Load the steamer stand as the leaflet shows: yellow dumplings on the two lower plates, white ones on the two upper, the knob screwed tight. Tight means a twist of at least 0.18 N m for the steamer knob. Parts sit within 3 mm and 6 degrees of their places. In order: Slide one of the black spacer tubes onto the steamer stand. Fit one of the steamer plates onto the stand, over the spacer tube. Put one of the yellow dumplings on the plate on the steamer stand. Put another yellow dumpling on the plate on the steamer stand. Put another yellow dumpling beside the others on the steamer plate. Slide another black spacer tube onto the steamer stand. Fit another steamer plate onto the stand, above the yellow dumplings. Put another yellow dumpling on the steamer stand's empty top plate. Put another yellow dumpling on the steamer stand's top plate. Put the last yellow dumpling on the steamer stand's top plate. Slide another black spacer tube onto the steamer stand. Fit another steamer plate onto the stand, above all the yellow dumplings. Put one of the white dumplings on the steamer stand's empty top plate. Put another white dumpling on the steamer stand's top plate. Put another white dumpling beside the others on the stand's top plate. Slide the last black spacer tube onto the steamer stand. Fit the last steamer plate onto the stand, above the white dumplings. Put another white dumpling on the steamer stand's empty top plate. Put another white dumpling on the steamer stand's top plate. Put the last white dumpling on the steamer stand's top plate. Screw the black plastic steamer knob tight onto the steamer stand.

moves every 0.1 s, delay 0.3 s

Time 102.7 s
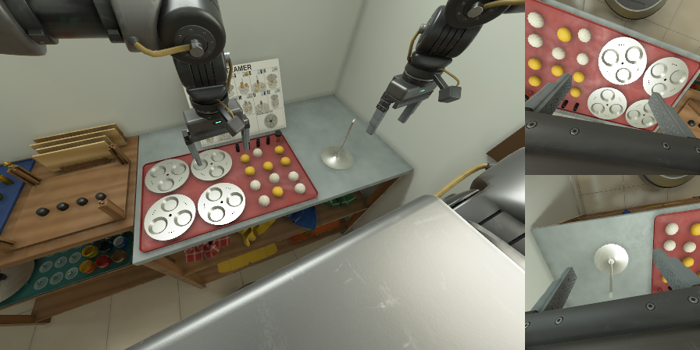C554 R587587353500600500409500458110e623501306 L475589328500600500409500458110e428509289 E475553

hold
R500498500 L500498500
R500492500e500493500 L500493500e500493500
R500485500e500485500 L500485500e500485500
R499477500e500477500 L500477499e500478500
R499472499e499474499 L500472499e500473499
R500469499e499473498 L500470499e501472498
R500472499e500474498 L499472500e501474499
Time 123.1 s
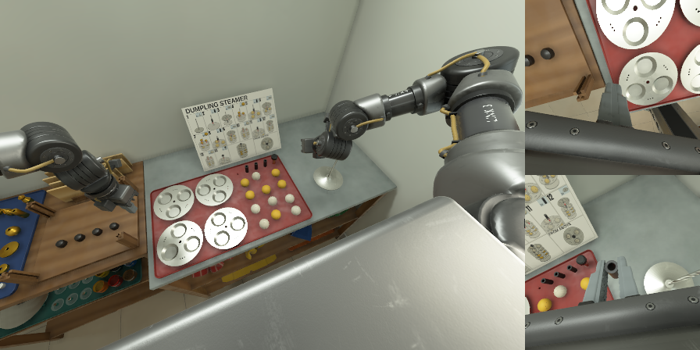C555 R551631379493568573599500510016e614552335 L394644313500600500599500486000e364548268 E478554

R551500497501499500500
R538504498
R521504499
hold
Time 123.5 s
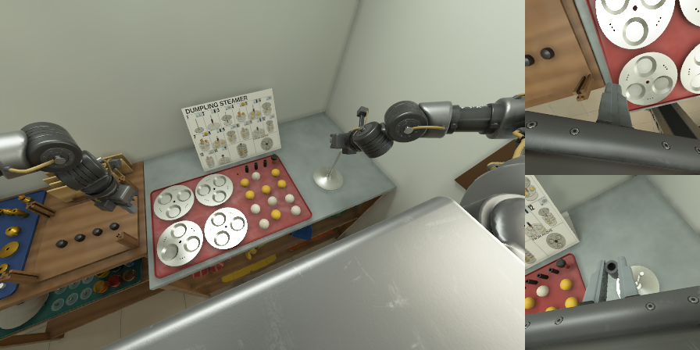C555 R575628379491568573599501512016e638554310 L394644313500600500599500486000e364548268 E478554

hold
hold
hold
R500501500
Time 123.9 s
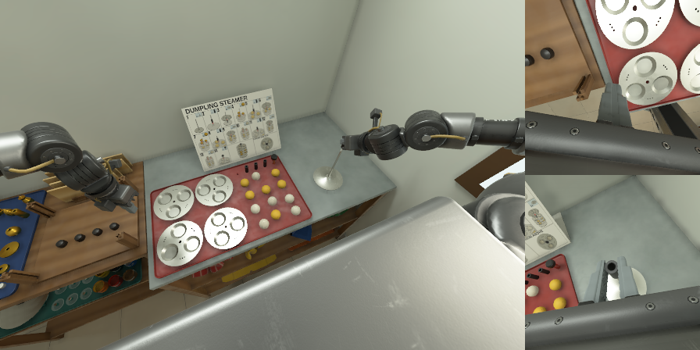C555 R579628378491568573599500512016e642555304 L394645313500600500599500486000e364548268 E478554

R500502500
R500505500
R500508500
R500513500
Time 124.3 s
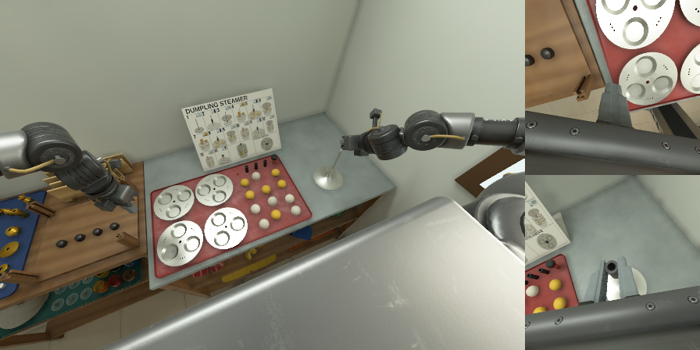C555 R578629378491568573599500512016e641555305 L394644313500600500599500486000e364548268 E478554

R500517500
R500527500
R500536500
R500541500
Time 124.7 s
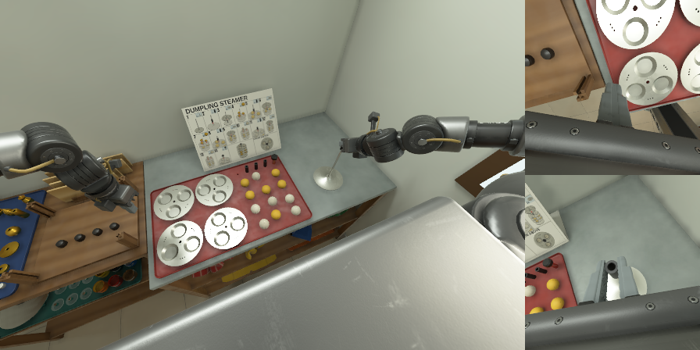C555 R579633378491568573599500512016e641556306 L394645313500600500599500486000e364548268 E478554

R500542500
R499542500e487521515
R499543500
R499543500
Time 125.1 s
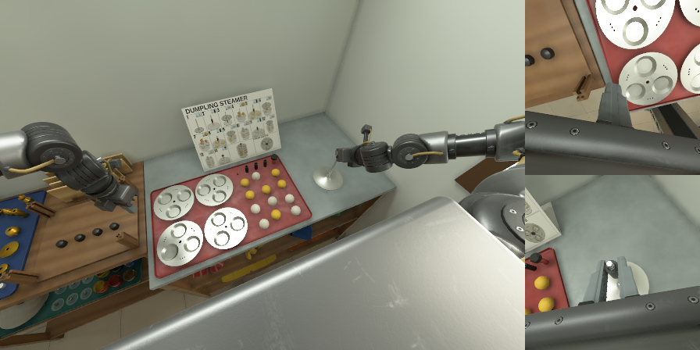C555 R579650378491568572599500512016e637560311 L394645313500600500599500486000e364548268 E478554

R500544500
R499542500
R499540500e484528509
R500532500
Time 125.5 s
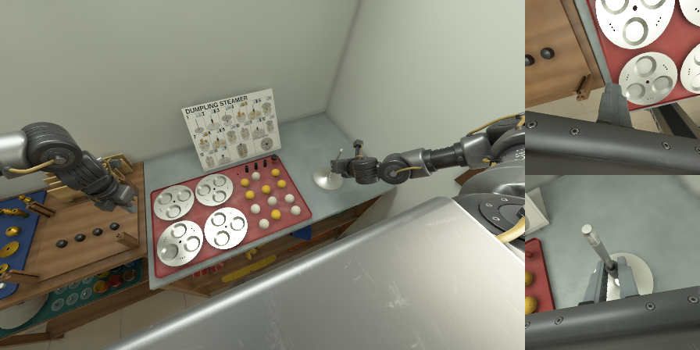C555 R578666378491568573599500512016e631570317 L394645313500600500599500486000e364548268 E478554

R500522499
R500511499
hold
hold
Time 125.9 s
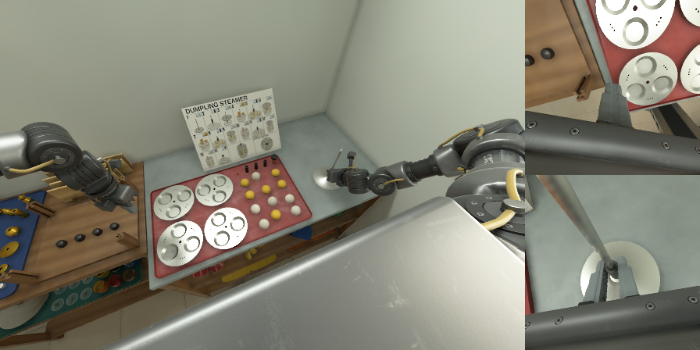C555 R578677378491568573599500512016e626578320 L394645313500600500599500486000e364548268 E478554

R500500500500500500517
hold
hold
hold
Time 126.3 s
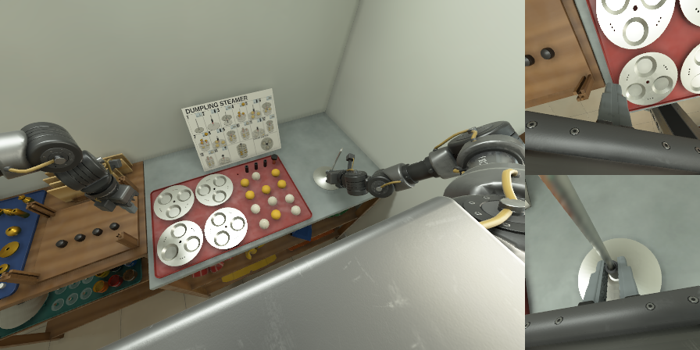C555 R578678378491568573599500512016e625579320 L394645313500600500599500486000e364548268 E478554

R501498498
R501489492
R500479483499500500500
R488474474496498503500
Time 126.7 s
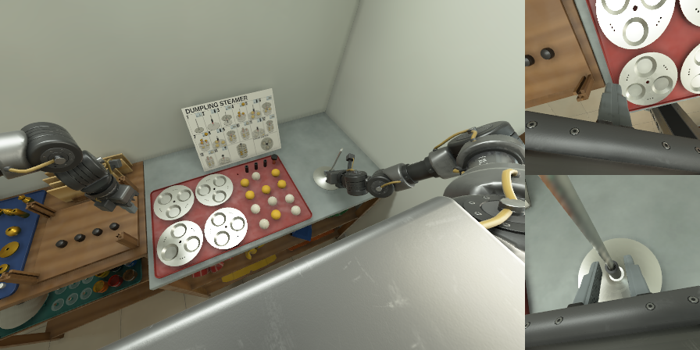C555 R578678378491568573599500512033e625579320 L394645313500600500599500486000e364548268 E478554

R475478468492495505500
R458487468488493508500
R448495470486492510500
R443501471484491512500e488496516
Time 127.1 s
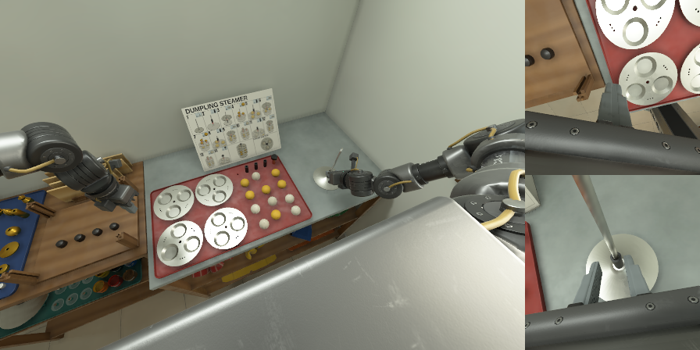C555 R573669368486572568599505515033e630574316 L394644313500600500599500486000e364548268 E478554

R443502471484491512500 L501501500
R444501471483491511500 L511505499501502500500
R444500469483491511500 L523511498503504500500
R444500470484491511500 L538518498504506499500
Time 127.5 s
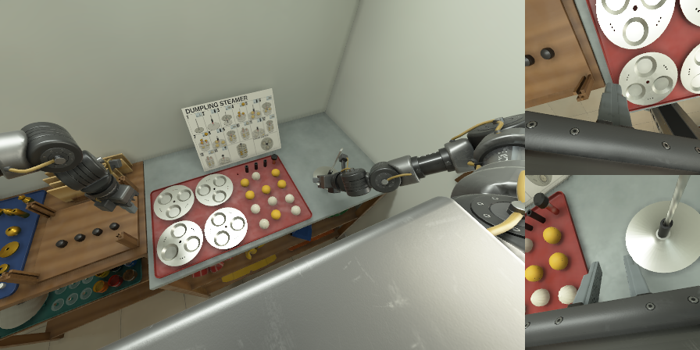C555 R552669357468580550594523523033e627572320 L394645313500600500599500486000e364548268 E478554

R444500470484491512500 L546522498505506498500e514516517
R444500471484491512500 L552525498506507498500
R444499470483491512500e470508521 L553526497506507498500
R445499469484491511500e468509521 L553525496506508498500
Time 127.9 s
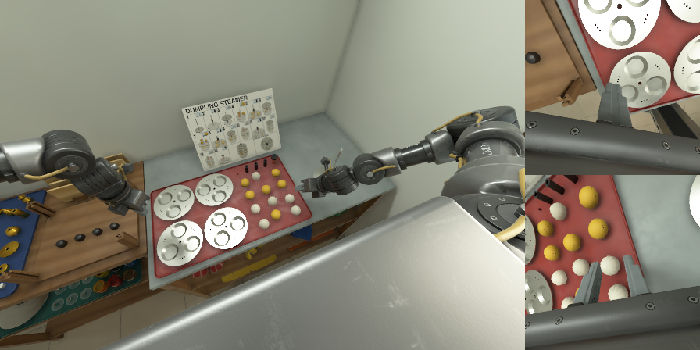C555 R531669346451583528587542527033e619574328 L409651312502600505598499479000e367552272 E478554

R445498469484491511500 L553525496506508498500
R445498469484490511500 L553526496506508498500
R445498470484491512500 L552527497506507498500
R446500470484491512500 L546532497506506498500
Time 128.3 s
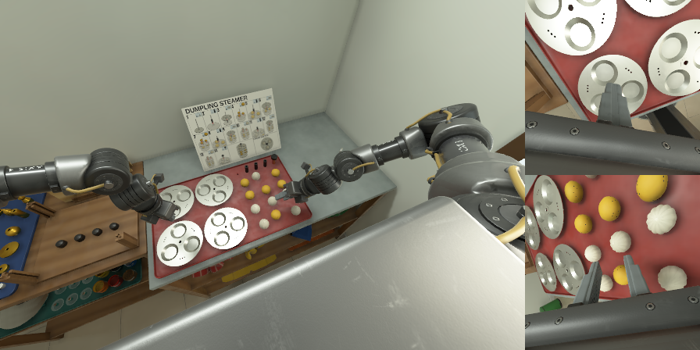C555 R510668334438578505576559526033e608578335 L429661311505599512595499469000e376561279 E478554

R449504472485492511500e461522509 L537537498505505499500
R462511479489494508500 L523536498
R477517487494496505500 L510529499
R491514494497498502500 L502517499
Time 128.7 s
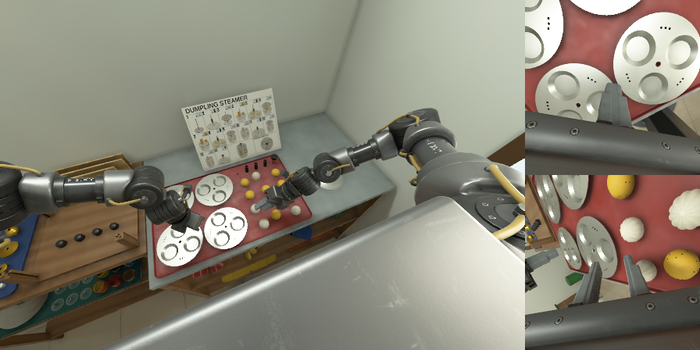C555 R490669323428567482564574520033e594586339 L445674310507598518592500462000e386574285 E478554

R497506498
L501500500
L500500500500501500500
hold
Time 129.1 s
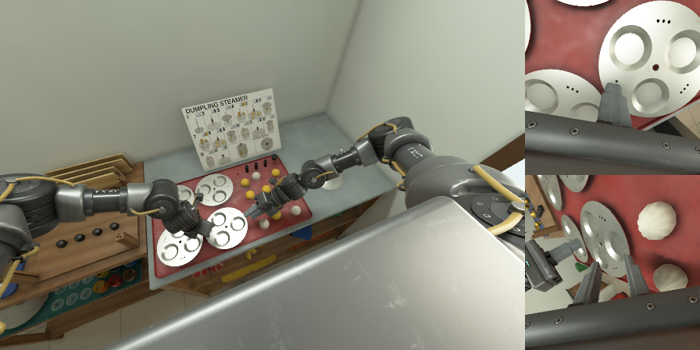C555 R486674321426564478561577518033e588591339 L446680310508598519592500462000e389580285 E478554

hold
hold
R499501500 L500505499
L500510499
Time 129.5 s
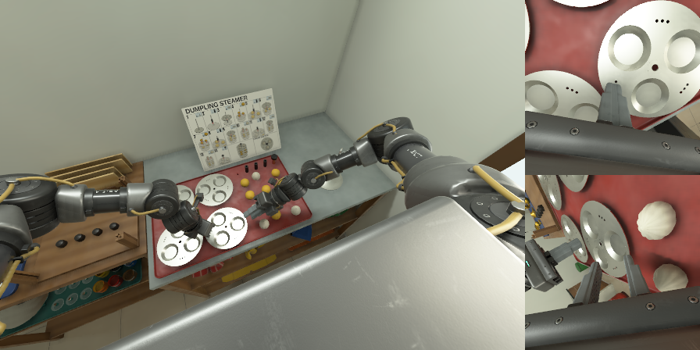C555 R486674321426564478561577518033e588591339 L446680310508598519592500461000e389580285 E478554

R497502499 L500513499
R497502499 L500512500
R497503499 L500510500
R497503499 L500507500
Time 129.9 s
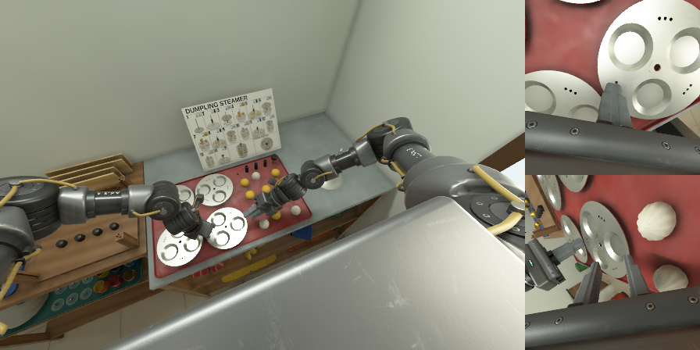C555 R486674321426564478561577518033e587591339 L446683310508598519592500461000e389582284 E478554

R492507497
R486512496 L501502500
R483515495
R483514495
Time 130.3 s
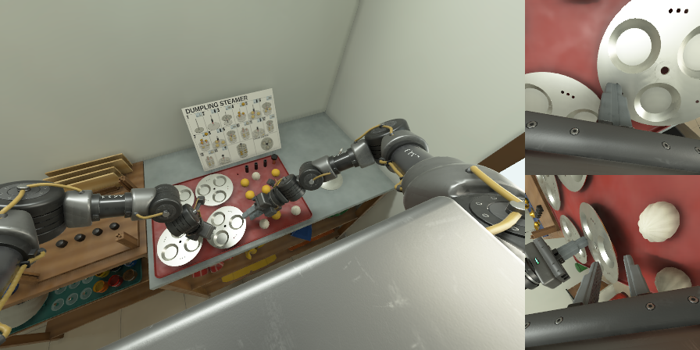C555 R483676320426564478561577518033e585593339 L446685310508598519592500461000e390584284 E478554

R489509497
hold
hold
hold
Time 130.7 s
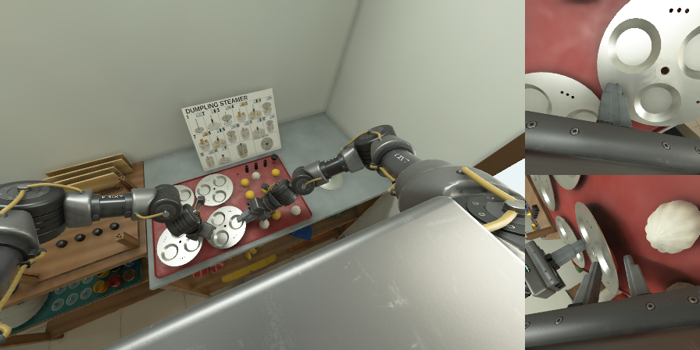C555 R478681318426564478561577518033e579598339 L446685310508598519592500461000e390584284 E478554

R500500500500500500467
hold
hold
hold
R500499500
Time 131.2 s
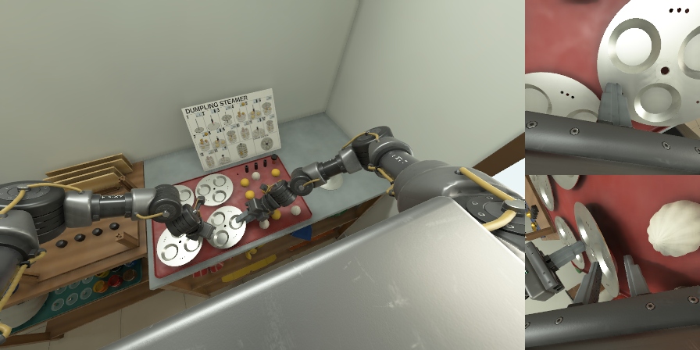C555 R478681318426564478561577519014e579598339 L446685310508598519592500461000e390584284 E478554

hold
L498496499
L493485498
R499492500499500503500 L483471498500499500500e482474498
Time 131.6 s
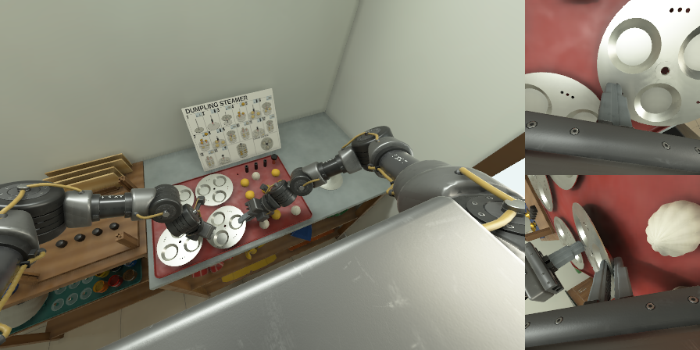C555 R478681318427564478562576518007e579598339 L446685310508598519592500461000e390584284 E478554

R499479500498500507500 L472461498499497500500
R503463500497502512500 L462459499497495501500
R511451501496505516500e539488493 L455462501495494501500
R520454502496508515500 L452466503494493502500
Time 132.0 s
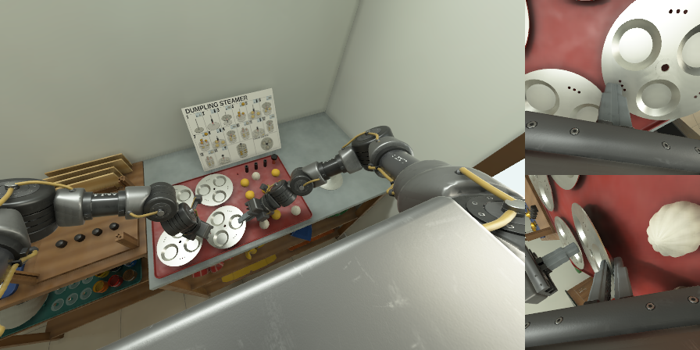C555 R478679318426563477560578518007e581597338 L442678309508598519592500462000e384576283 E478554

R525467503498509510500 L449467504493492502500
R522484502499508504500 L460474504494493502500
R512494501 L477486502
L492496501
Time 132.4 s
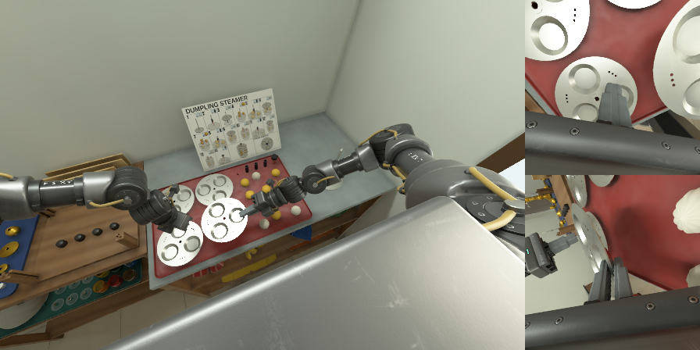C555 R483663319414548481547588511007e596593335 L426664310505599514595500469000e373563277 E478554

hold
hold
R511496502500504501500 L482489501498497501500
R523492503500509501500 L464477503496494501500
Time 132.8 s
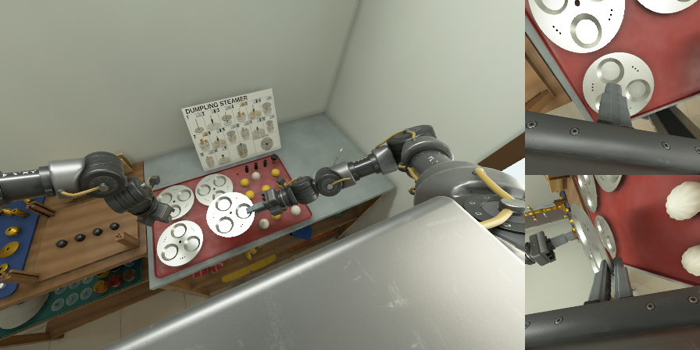C555 R487661320413547485546588508007e600592334 L417659311503599510597499474000e371560275 E478554

R539487505500515501500 L451468504494492501500
R549484506500519501500 L453469503494493501500
R557482507500521501500 L461474502495494502500e492477490
R559483508500521501500e549478466 L472481502496495502500e495482495
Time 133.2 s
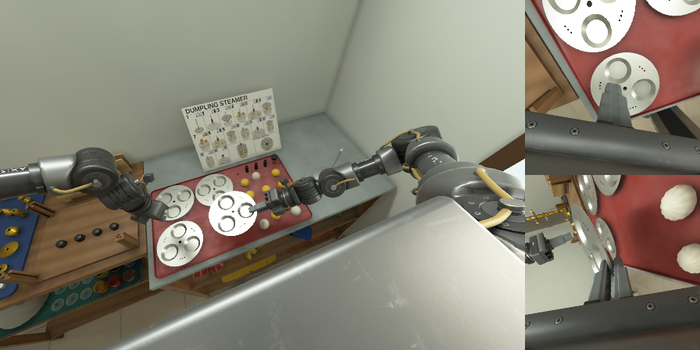C555 R494658321412546494546589503007e608591329 L407653312502600505598499480000e367554271 E478554

R557482510500521501500 L485489501
R555481513500522501500
R551479517500522500500
R548476522500522501500
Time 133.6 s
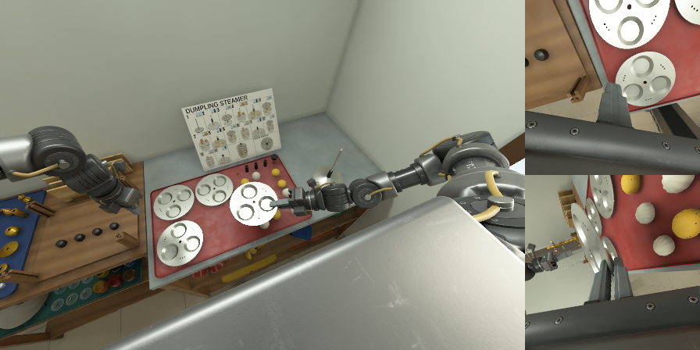C555 R513652324413546516545589492007e627582316 L395644313500600500599500486000e364547268 E478554

R544473528500521501500 L500500500
R541471533500521501500
R538469538500522500500
R537471539501522500500
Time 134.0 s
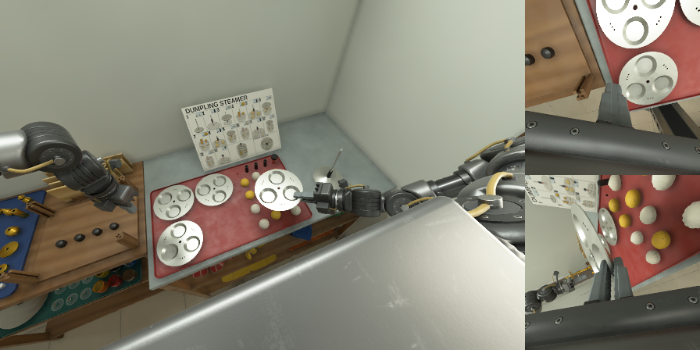C555 R533644331421546540541589479007e638572306 L394644313500600500599500486000e364547268 E478554

R540475538501522500500
R544481535501521501500
R550490531500522500500
R554499527500522500500
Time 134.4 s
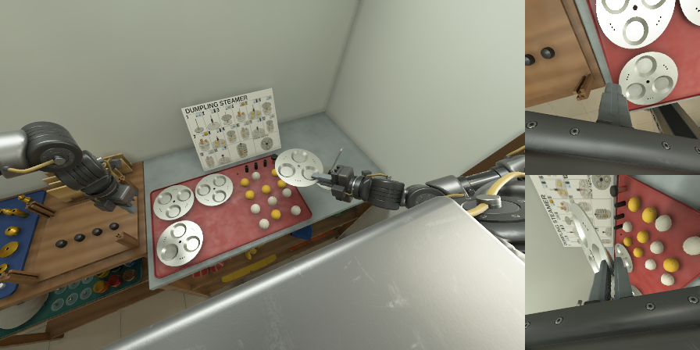C555 R548633345435546561533589468007e643562299 L394644313500600500599500486000e364547268 E478554

R558506523500521500500
R557510521501518500500
R548512517501512500500
R534512512501506500500
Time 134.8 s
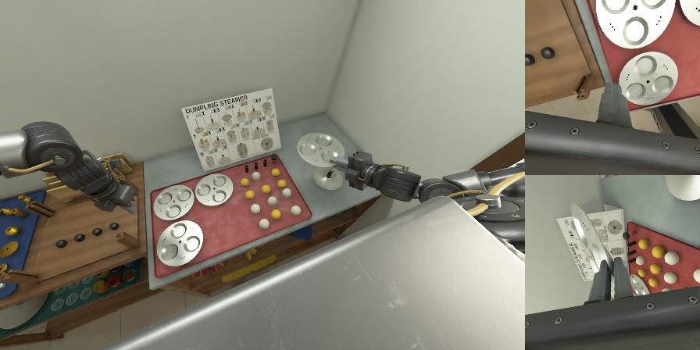C555 R570631357458546578521589459007e646557295 L394644313500600500599500486000e364547268 E478554

R518509506500502500500
R507504502
hold
hold
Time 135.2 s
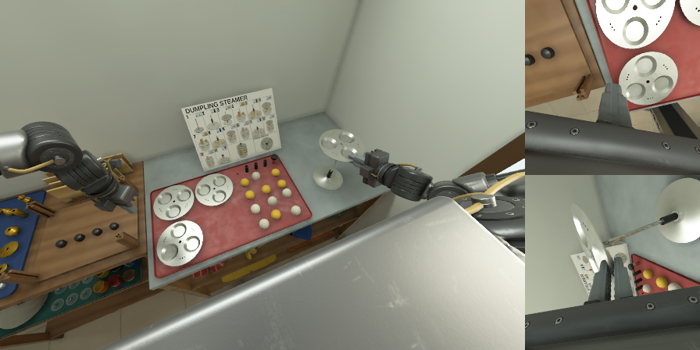C555 R584635362466546582517589457007e646556294 L394644313500600500599500486000e364547268 E478554

hold
R500499499501500500500
hold
R499501499500500500500
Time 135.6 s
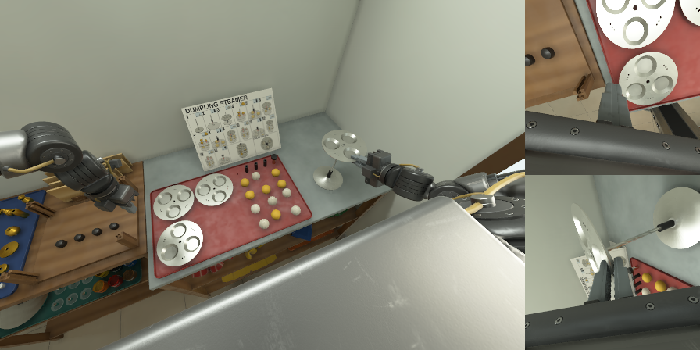C555 R584635363467546582517589457007e647555294 L394644313500600500599500486000e364547268 E478554

R498502499499500501500
R498505499
R499508499
R500511499
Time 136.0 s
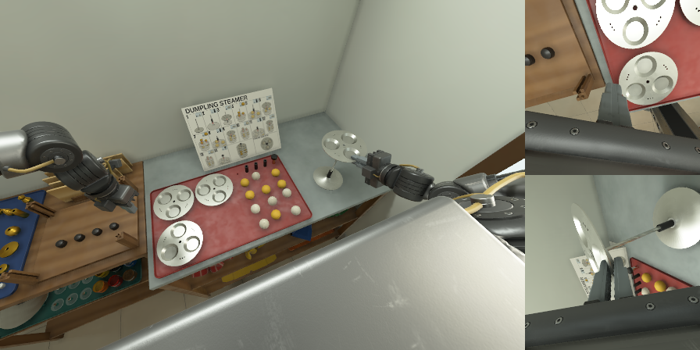C555 R584636362467547582516588456007e646556294 L394644313500600500599500486000e364547268 E478554

R500513500
R500521500
R500530500
R499538499e487530518
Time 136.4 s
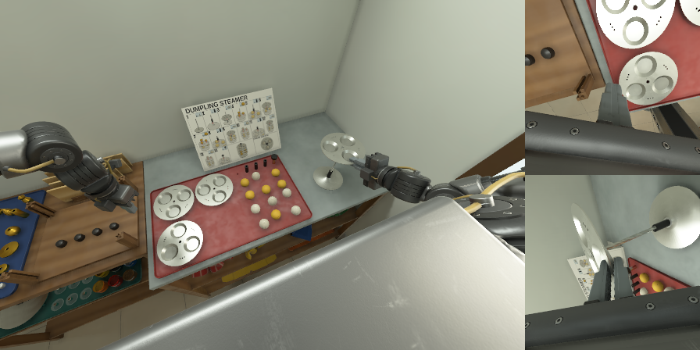C555 R584640362466547582516588456007e646559296 L394644313500600500599500486000e364547268 E478554

R500542500
R499544500
R500545499
R499545499
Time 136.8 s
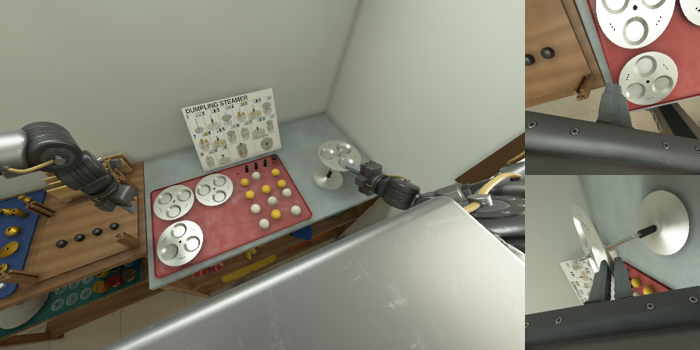C555 R584653362466546582516589456007e641569302 L394644313500600500599500486000e364547268 E478554

R500542500
R500533500
R500522499
R500511499
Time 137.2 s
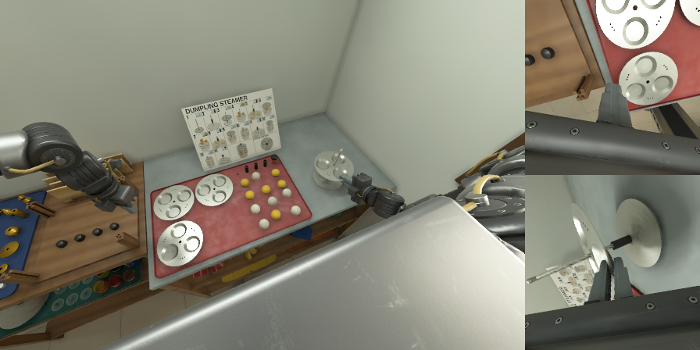C555 R584670362466546582516589456007e635583305 L394644313500600500599500486000e364547268 E478554

hold
hold
hold
R500499500500500500515
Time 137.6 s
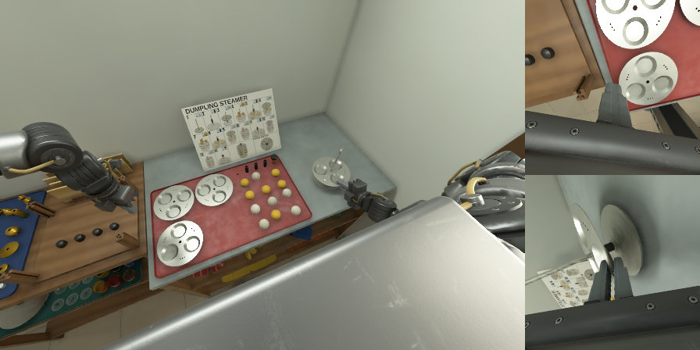C555 R584676362466547582516588456007e632588306 L394644313500600500599500486000e364547268 E478554

R500499500500500500512
hold
hold
R500499498
R503495491
